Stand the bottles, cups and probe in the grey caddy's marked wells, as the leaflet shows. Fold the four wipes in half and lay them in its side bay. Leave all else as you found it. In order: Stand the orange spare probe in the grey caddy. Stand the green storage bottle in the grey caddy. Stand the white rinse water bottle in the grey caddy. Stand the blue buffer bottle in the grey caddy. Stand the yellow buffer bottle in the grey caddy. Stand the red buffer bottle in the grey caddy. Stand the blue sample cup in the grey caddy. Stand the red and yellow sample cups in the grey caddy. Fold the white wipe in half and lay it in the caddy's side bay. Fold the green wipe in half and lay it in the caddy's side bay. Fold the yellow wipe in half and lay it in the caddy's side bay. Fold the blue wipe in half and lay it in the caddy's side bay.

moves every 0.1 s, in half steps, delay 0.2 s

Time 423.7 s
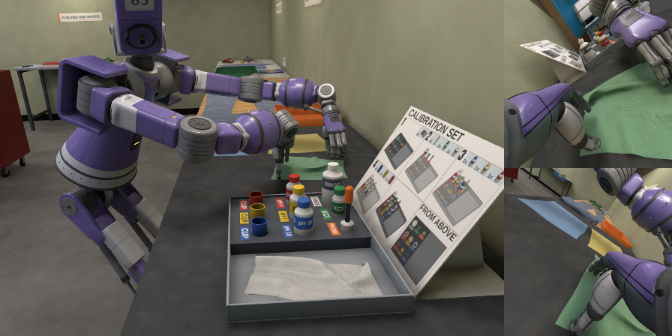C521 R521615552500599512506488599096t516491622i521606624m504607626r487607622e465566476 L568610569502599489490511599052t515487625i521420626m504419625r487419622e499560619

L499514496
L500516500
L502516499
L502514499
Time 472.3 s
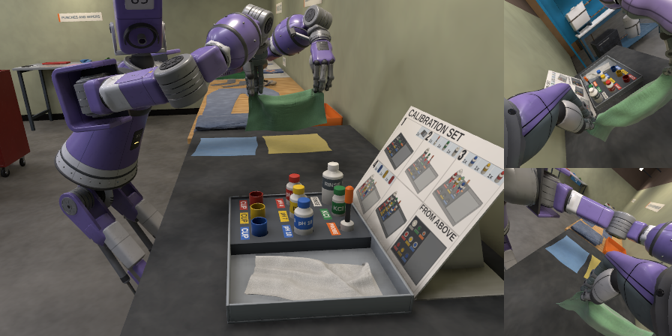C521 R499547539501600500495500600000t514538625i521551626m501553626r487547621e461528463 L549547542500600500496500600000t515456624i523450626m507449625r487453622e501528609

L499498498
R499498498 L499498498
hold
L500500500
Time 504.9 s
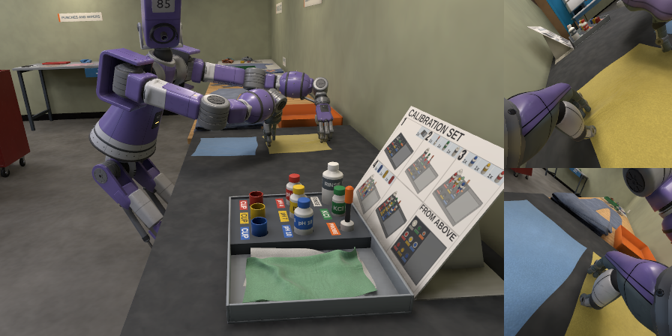C521 R515616628500600500493500600051t515534624i521600626m504600625r487600621e469566552 L572616641500600500494500600029t515466624i521419626m504425625r488424621e503558676

hold
Ri500496501m500485500r500486501
Ri500487502m500483500r500482501
Rm500483500r500482500
Ri500490501m500486500r500487499
Ri500491501m500489500
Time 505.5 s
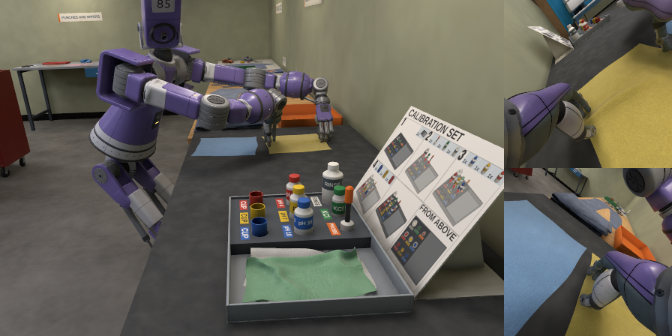C521 R515616629500600501493499600042t515533624i521593627m504588626r487586622e469566552 L572616642500600500494500600029t515466624i521419626m504425625r488424621e503558676

Ri500491500
hold
hold
Ri500491500
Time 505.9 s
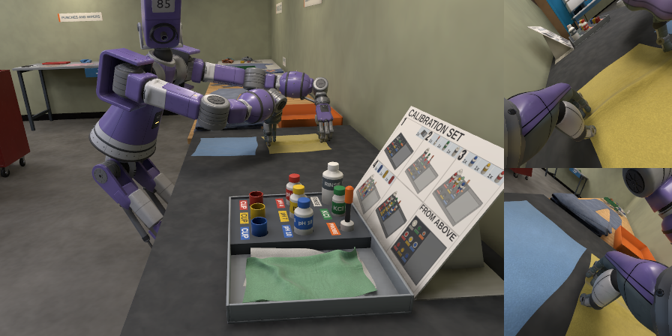C521 R515616629500600501493499600033t515534624i521588627m504575625r487576621e469566552 L572616642500600500494500600029t515466624i521419626m504425625r488424621e503558676

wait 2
Ri500492499
Ri500492499
R502502496i500492499 L501502504
R502498496i500493499 L501500504
R502496499 L501496504
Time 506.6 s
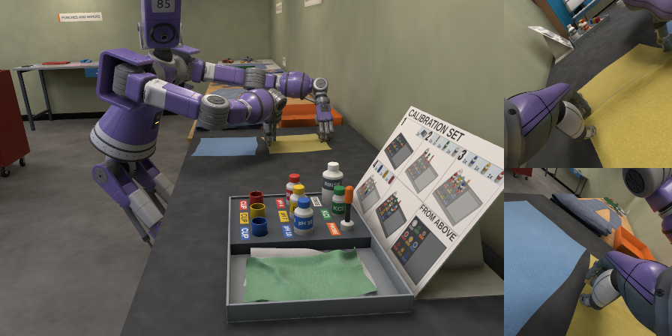C521 R515616629500600501493499600029t515534624i521582626m504575625r487576621e469566552 L572616642500600500494500600029t515466624i521419626m504425625r488424621e503558676

R500494500 L500494503500500500500
Ri500499500 L500494500
R500496500
hold
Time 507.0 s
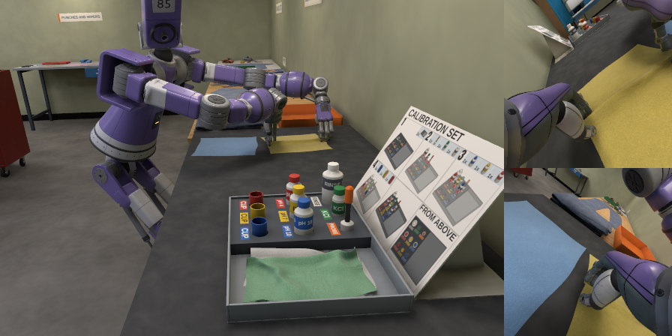C521 R515615628500600500494500600026t515534624i521576625m504575625r487576621e469565552 L572615642500600501494499600027t515466624i521424626m504425625r488424621e503558677

hold
R500500503t500492501i500497500m500497500r500498500 L500500497500498500500t500508500i500504500m500503500r500502500
R501500504500498500500i500495500m500495500r500495500 L499500496i500506500m500505500r500504500
R502500506i500494500m500495500 L499500496500498500500i500506500m500505500r500504500
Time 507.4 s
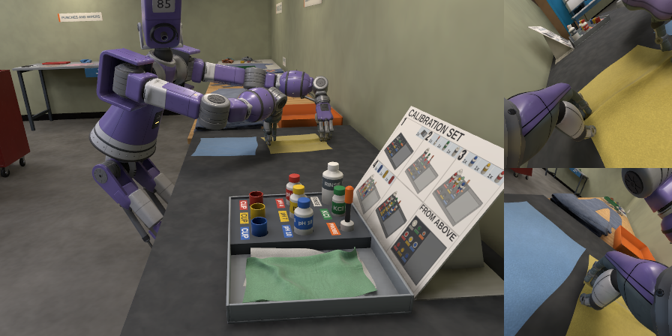C521 R515615628500600500493500600026t515534624i521575626m504575625r487576621e469565552 L572615642500600500494500600026t515466624i521424626m504425625r488424621e503558677

R502500506500498500500t500498500i500497500m500498500r500495500 L501500494500498500500i500505500m500505500r500504500
R500500507500498500500t500504499i500498500r500496500 L501500494t500498499i500502499m500499500r500505500
R499500506500498500500t500500499i500498500m500498500 L500500493500498500500t501492498i500504498m500500499
R499500506500498500500t500499500 L500498493500498500500t500501500i500501500m500502500
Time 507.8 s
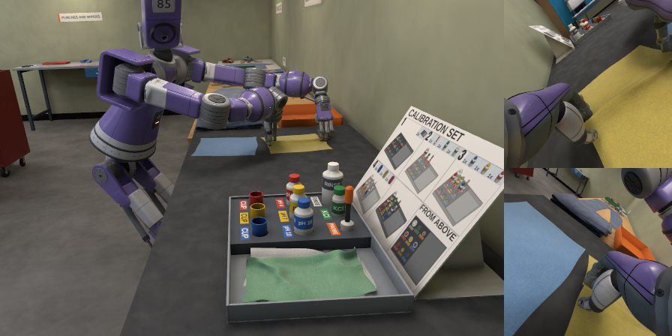C521 R516615629500600500492500600028t515527625i521569626m504570625r487571621e469565553 L572615641500600500492500600028t515474624i521431626m504430625r488429621e502558678

R501500504500498500500 L501500494500496500500
R502500506500496500500m500499500 L501500494i500499501
R502500506 L499500496
R500500507 L499500496500498500500
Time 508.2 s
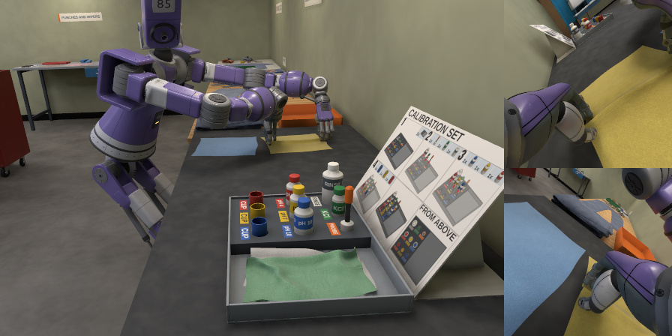C521 R516615631500600500491500600026t515527624i521568626m504568625r487568621e470565555 L572614640500600500490500600024t515472624i521433625m504432625r488432621e502559678

R501502504500498500500 L499502496
R501504504 L499504496
R500504503 L500504497
R500504500 L502504499
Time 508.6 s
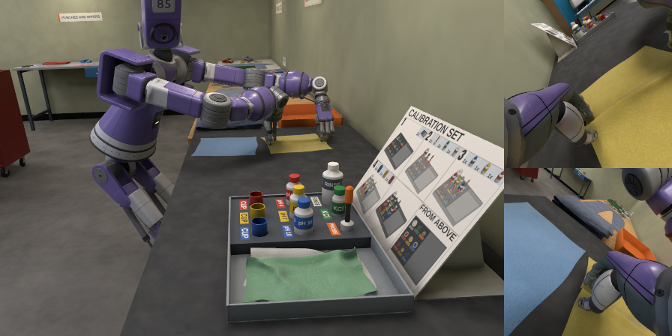C521 R516615632500600500489500599026t515526625i521568626m504568625r487568621e470565556 L572615639500600500489500599026t515474624i521433625m504433625r488433621e502559679

R500504500 L500504500
R500504500
R500502500
hold
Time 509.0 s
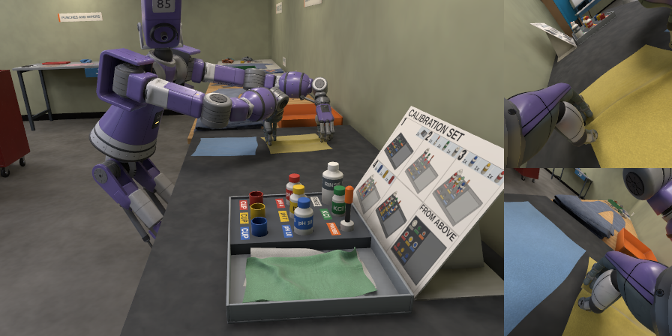C521 R516616632500600500489500599026t515526625i521568626m504568625r487568621e470566557 L572616638500600500489500599026t515474624i521433625m504433625r488433621e502559678

L500502500
hold
hold
L500500500
hold
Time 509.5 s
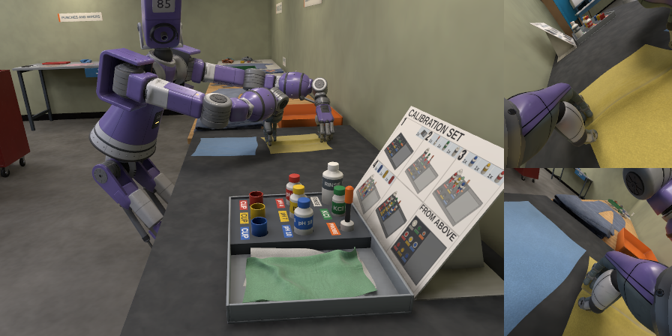C521 R516616632500600500489500599026t515526625i521567626m504568625r487568621e470566557 L572616639500600500489500599026t515474624i521433625m504433625r488433621e502559678

Rt500503500i500497500m500497500r500498500 Lt500498500i500503500m500503500r500502500
Rt500505500i500494500m500495500r500496500 Lt500496500i500505500m500505500r500504500
Rt500505500m500495500r500496500 Li500505500
Rt500505500i500494500m500495500r500496500 Lt500496500i500506500m500505500r500504500
Rt500505500i500494500m500495500r500496500 Lt500496500i500506500m500505500r500504500
Rt500505500i500494500m500495500r500496500 Li500506499m500505500r500504500
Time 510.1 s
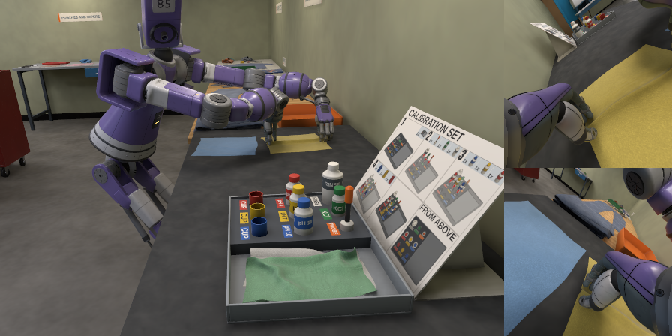C521 R516616632500600500489500599017t515531625i521562626m504563625r487564621e470566557 L572616638500600500489500599018t515470624i521437626m504437625r488436621e502559678

Rt500505500i500493500m500494500r500496500 Lt500496500i500507499m500505500r500504500
Rt500506500i500493500m500494500r500496500 Lt500496500i500506500m500505500r500504500
Rt500506499i500493499m500494499r500496500 Lt500496500m500505500r500504500
R500502500t500507499i500492498m500494499r500495500 Lt500496500i500505500m500505500r500504500
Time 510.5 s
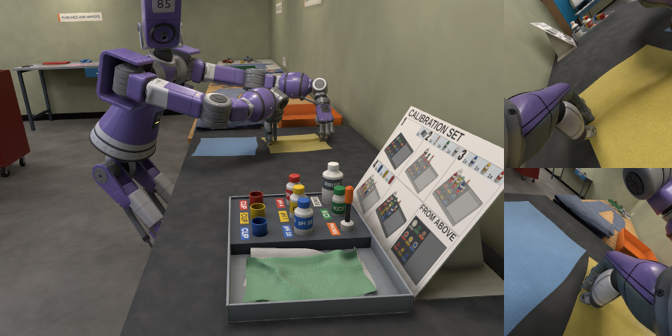C521 R516616632500600500489500599007t515535625i521556626m504557626r487560621e470566557 L572616639500600500489500599009t515467624i521444625m504443625r488440621e502559678

Rt500507500m500495500r500495500 Lt500496500i500507499m500505500r500504500
Rt500505500m500495500r500495500 Lt500496500i500507498m500505500r500504500
Rt500511496i499492497m500497498r500493500 Lt499495500m500505500r500504500
Rt503529487i498483492m501492495 Lt500497499i499503499m500501499r500506500
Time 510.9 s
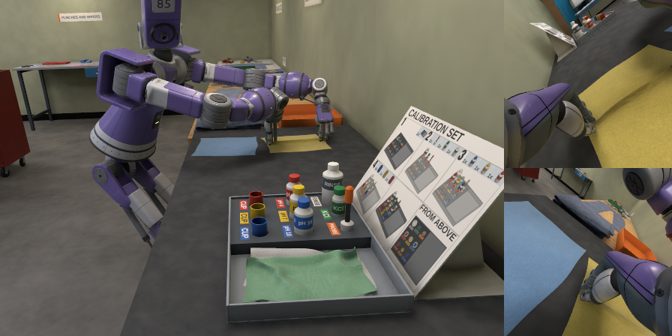C521 R516616632500600500489500599000t515538626i521552626m504551626r487554621e470566557 L572616638500600500489500599000t516463624i521448626m504449626r488445621e502559678

Rt505542477i497475487m501488493 Lt502479493i498512496m501506497r500505500
Rt506546473i497472485m501486492 Lt504464483i497520490m501511494
Lt506455474i497527485m502514492
hold
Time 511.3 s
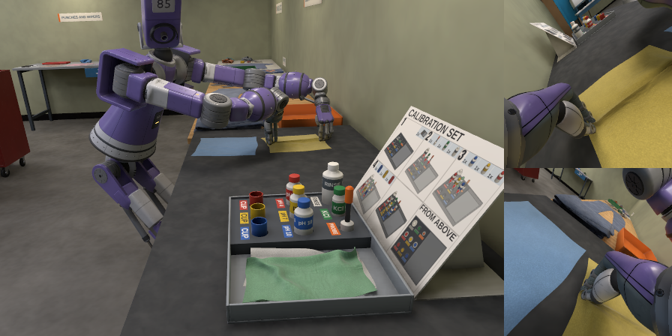C521 R516616632500600500489500599000t514541625i521549625m504551626r487547622e470566557 L572616638500600500489500599000t515463625i521450625m504452625r487452621e502559678

Ri497475486
hold
hold
hold
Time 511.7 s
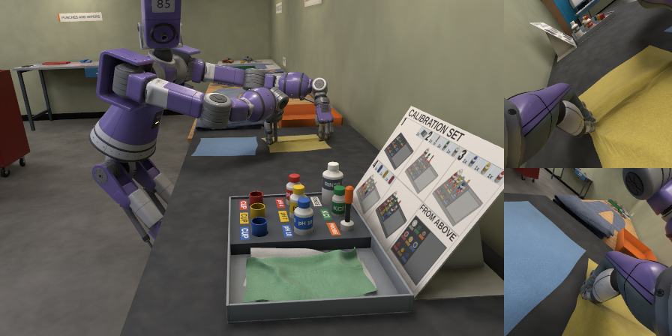C521 R516616632500600500488500599000t513541625i521547625m505552626r487548622e470566557 L572616639500600500489500599000t515460624i521450626m503453625r488453621e502559678

R500500500 L503498500
R500496500 L503494500
R500492500 L502490499
R497490500 L500490500
R497490500 L501490502
R498488501e502486496 L503490500
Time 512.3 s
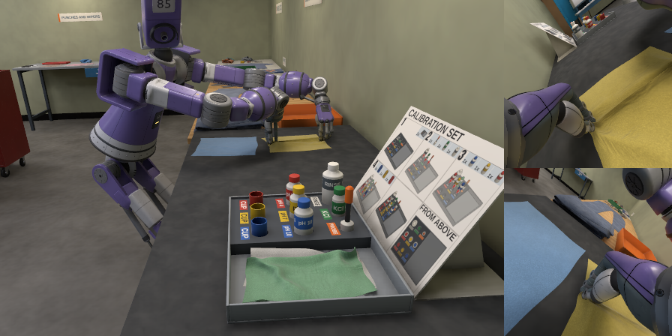C521 R516615632500600500488500599000t513542625i521547625m506552626r487548622e470565557 L572615638500600500489499599000t514460624i522450626m503453625r488453621e502559679

R500488500 L502488499
R500488500 L502488499
R499486498 L500486500
R498480501 L500482500
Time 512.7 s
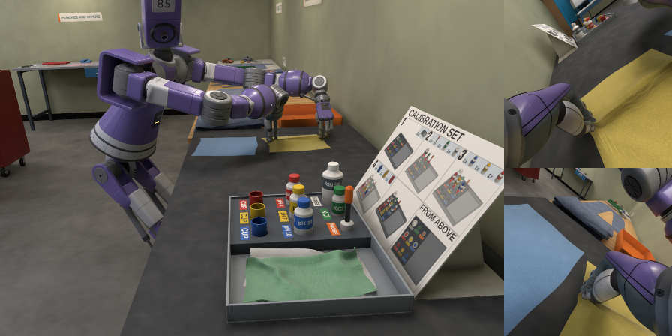C521 R516613632500600500488500599000t513542625i521547625m506552626r487548622e471563557 L572613638500600500489500599000t514460624i521450626m503453625r488453621e502558679

R498478501 L500478500e500484510
R498476501 L500476500
R500474500 L500474500
R500474500 L500474500
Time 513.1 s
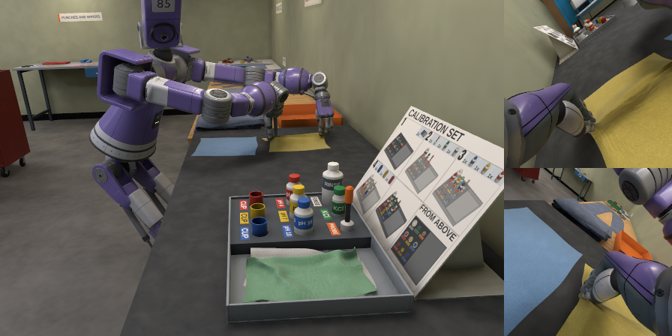C521 R516609632500600500488500599000t513542625i521547625m506552626r487548622e471562556 L572609638500600500489500599000t514459624i522450626m503453625r488453621e502557681

R498474501 L502474499
R498474501 L500474500
R500474500 L500474500
R500474500 L500474500
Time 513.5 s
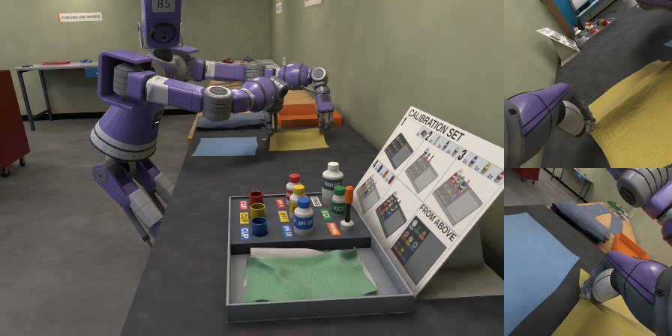C521 R516604632500600500488500599000t513542625i521547625m506552626r487548622e471559556 L572604638500600500489500599000t514459624i522450626m503452625r488453621e502554682

R500478500 L499478498
R500484500 L500484500
L500490500
R500496500 L502494499
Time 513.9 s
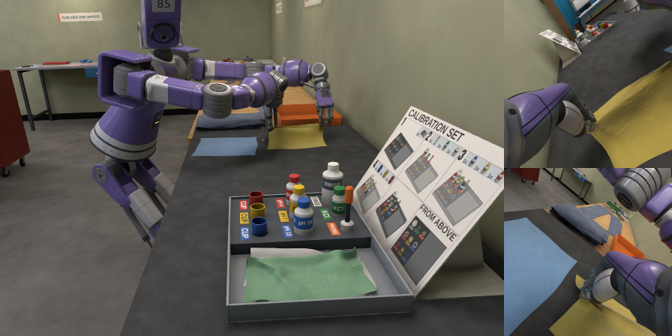C521 R516600632500600500488500599000t513542625i521547625m506552626r487548622e472557556 L571599638500600500489500599000t513459624i522450625m503452625r488453621e502552684

hold
R500498500
hold
hold
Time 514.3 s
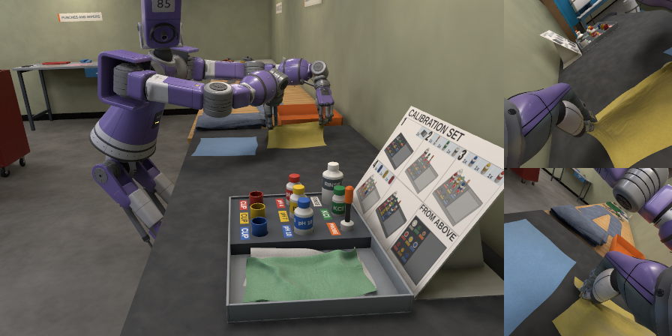C521 R516598632500600500488500599000t513542625i521547625m506552626r487548622e472556556 L571598638500600500489500599000t513459624i522450625m503452625r488453621e502552684

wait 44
R497492500 L500492500
R497484500 L500482500
R499472498 L497470500
R498468501 L497466500
R498464501 L499462498
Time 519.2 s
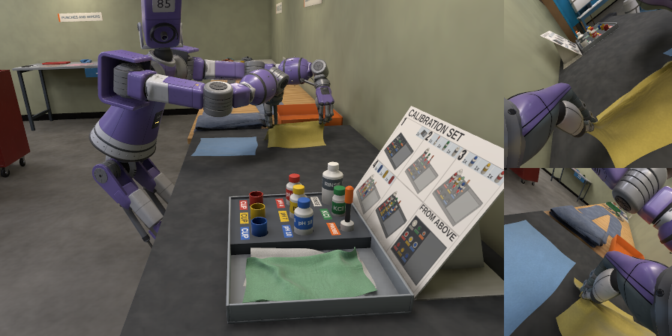C521 R516597632500600500488500599000t513542625i521547625m506552626r487548622e472556556 L571597638500600500489500599000t513459624i522450625m503452625r488453621e502551684

R498464501e504474499 L499462498
R500464500 L498462497
R497464500 L496462498
R496464498 L495464496
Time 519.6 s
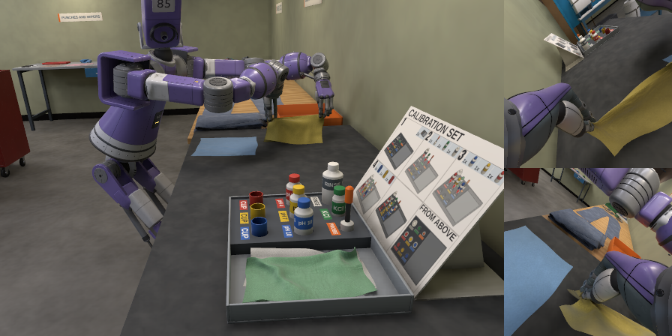C521 R516590632500600500488500599000t513542625i521547625m506552626r487548622e473552556 L571589638500600500489500599000t513459624i522450625m503452625r488453621e503548684

R496462495 L495462494
R495464494 L493466490
R493466490 L491466487e498482504
R488464484500502500500 L487464479e498482504
